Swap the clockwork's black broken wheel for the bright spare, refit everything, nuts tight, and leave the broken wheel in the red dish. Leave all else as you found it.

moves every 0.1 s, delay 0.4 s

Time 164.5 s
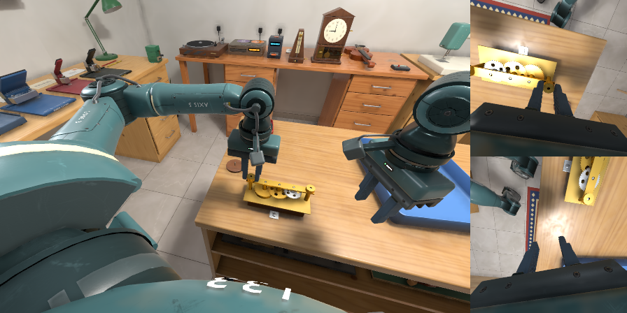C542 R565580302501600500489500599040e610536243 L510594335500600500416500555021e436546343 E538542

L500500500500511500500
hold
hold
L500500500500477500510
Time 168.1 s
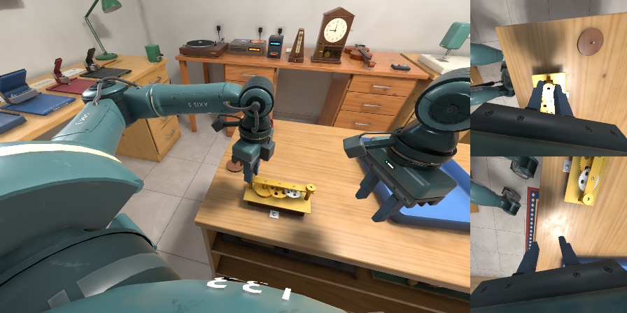C542 R565579302501600500489500599040e610535243 L510593335500600500565500576021e436547343 E538542

L500500500500555499500e499498499
L500500500500556499500
L500500500500556499500
L500500500499555500500
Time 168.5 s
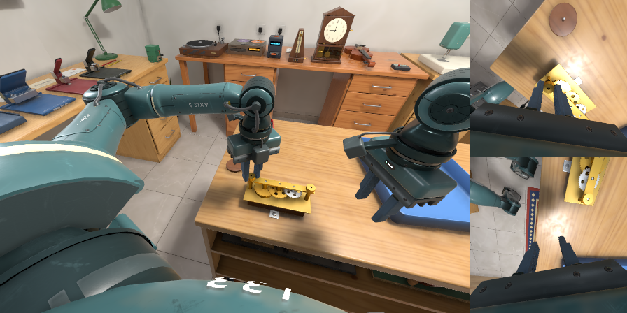C542 R565579302501600500489500599040e610535243 L510593335500600500599500514021e436548343 E538542

L500500500499555500500
L500500500500555499500e499498500
L500500500500555499500
L500500500500556500500
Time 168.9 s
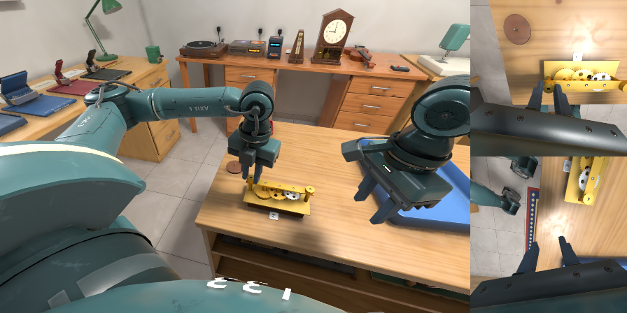C542 R565581302501600500489500599040e610536243 L510595335500600500577500436021e436549343 E538542

L500500500500556500500
L500500500499555500500
L500500500499555500500e500497500
L500500500499555500500
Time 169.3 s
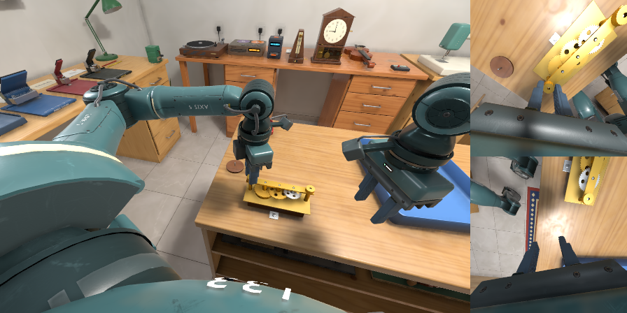C542 R565580302501600500489500599040e610536243 L510595335500600500505500400021e436548343 E538542

L500500500500555499500
L500500500500556499500
L500500500500556500500
L500500500500555500500
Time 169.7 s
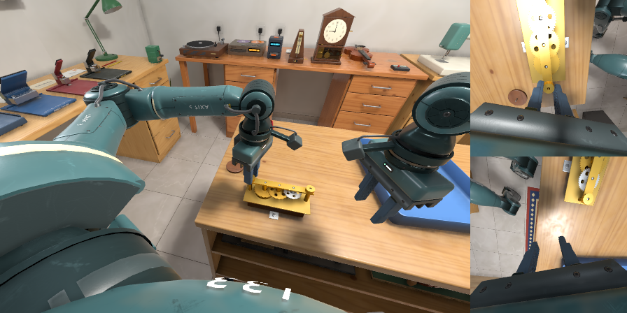C542 R565581302501600500489500599040e610536243 L510595335500600500429500430021e436548343 E538542

L500500500500555500500
L500500500500555500500e500495501
L500500500499555500500
L500500500499556500500
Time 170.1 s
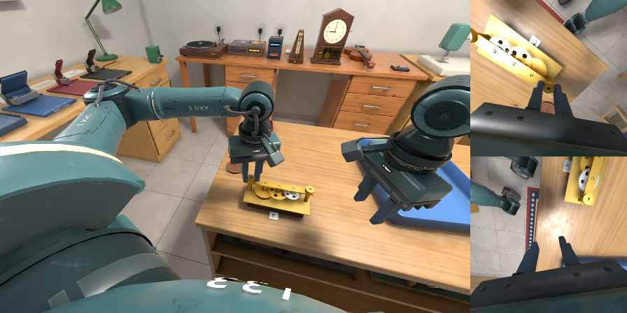C542 R565581302501600500489500599040e610536243 L510595335500600500401500516021e436548343 E538542

L500500500500552499500
L500500500500532499500
L500500500500511500500
hold
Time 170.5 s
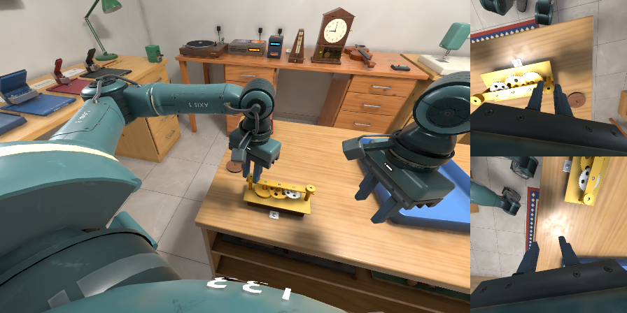C542 R565580302501600500489500599040e610536243 L510594335499600500446500584021e436546343 E538542

hold
L500500500500477500510
L500500500500454500507
L500500500500445500500
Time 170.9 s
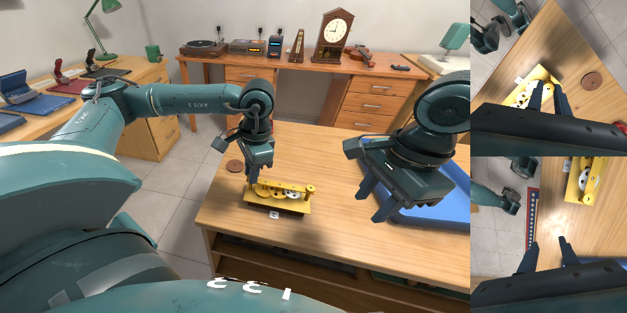C542 R565580302501600500489500599040e610536243 L510594335500600500471500596021e436546343 E538542

L500500500500445500500
L500500500500445501500e500499500
L500500500500444501500
L500500500500444500500
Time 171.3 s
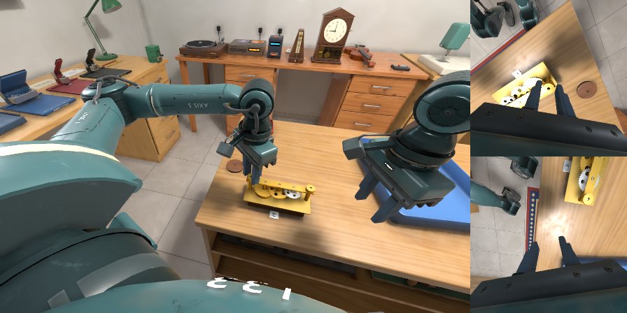C542 R565580302501600500489500599040e610536243 L510594335500600500433500574028e436547343 E538542

L500501500500445500500
L500500500500445500500e500499500
L500500500500445500500
L500500500500444500500
